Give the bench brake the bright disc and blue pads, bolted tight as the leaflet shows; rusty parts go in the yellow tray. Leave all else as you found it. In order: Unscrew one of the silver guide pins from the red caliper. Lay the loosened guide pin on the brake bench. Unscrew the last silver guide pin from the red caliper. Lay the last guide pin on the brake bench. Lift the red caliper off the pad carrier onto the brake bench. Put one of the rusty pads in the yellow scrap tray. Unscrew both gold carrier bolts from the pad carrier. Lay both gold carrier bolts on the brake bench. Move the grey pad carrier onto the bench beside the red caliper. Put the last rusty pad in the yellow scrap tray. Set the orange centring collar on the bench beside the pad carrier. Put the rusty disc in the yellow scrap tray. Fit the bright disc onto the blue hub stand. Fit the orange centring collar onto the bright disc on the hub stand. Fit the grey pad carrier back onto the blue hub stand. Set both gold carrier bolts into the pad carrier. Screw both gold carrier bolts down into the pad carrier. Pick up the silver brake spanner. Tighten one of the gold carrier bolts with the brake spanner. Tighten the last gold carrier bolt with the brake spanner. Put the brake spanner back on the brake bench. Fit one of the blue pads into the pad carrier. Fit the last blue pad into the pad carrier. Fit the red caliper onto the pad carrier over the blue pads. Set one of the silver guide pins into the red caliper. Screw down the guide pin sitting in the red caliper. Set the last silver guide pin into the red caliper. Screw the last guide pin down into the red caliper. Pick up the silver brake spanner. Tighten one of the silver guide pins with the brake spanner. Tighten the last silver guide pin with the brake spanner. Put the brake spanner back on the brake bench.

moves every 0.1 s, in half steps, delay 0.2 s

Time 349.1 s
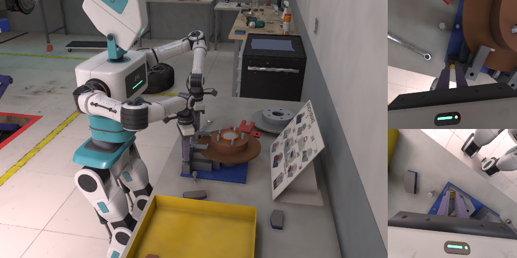C528 R490711580500600500476500597015e450630517 L501711638500600500523500403016e503617708

R501450497500506500500 L503450505500506500500
R497462486500534500500 L514462526500534500500e484484534
R495486471500564500500 L527488549500564500500
R494500464500578500500e477492483 L532506558500576500500
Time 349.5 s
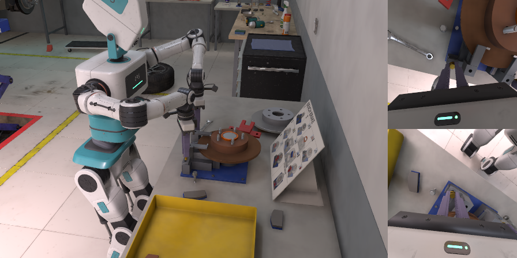C528 R490705580500600500477500597015e450627517 L502705638500600500522500402016e502615710

R494500464498580501500e476492481 L528516555500580500500
R492502465500580500500e478496485 L521534543502580499500
R493506467500580500500 L516548530502576499500
R495510471500578500500 L511556519500560500500
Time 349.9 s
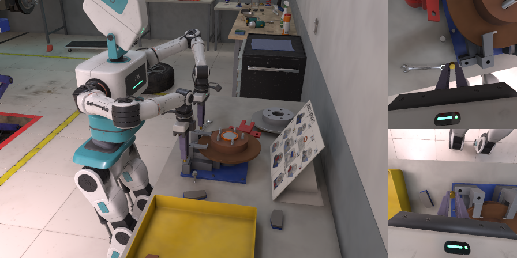C528 R489704573500600500530500595015e444625513 L508705650500600499469499405016e498618722

R497514474500578500500 L506556511500542500500
R496522477500580500500 L503542505499522498500
R497528481500580500500e493504495 L500526500
R497530486500580500500 L500516500
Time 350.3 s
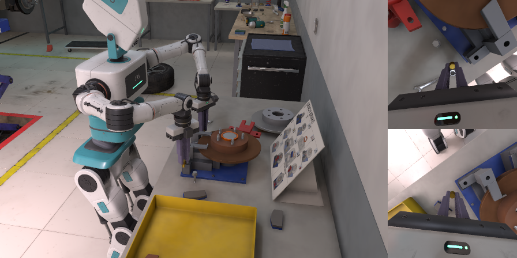C528 R488706566500600500583500555015e440626510 L510718655500600500429500430016e498624724

R499532489500576500500 L500512500
R498540492500560500500 L500510500
R499542494500542500500 L500510500
R501534497499522498500 L500506500
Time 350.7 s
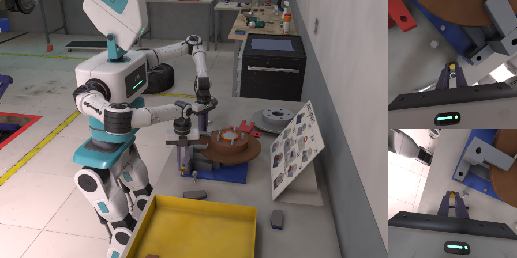C528 R487712563500600500600500506015e439628508 L510721655500600500428500430016e499626724

R500522500 L500502500500500500512
R498516501
R500512500
R500512500
